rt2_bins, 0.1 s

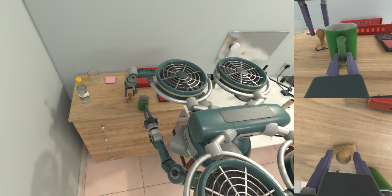R 350 -470 1015, 6 -17 -98, -100 -8 -5, 44. L 258 -334 995, 10 -99 -14, -99 -10 0, 14. Camera 416 238 1800, -17 -63 -75, -98 18 8

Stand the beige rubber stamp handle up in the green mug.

0 128 128 128 143 130 118 115 128 128 128 128 128 128 255
